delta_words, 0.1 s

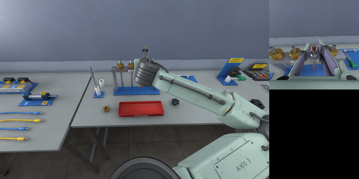R 45 281 513, 3 34 94, 100 0 -3, 22. Camera 511, 0 69 72, 100 0 0

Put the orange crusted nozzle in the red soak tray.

R right 0 close 22
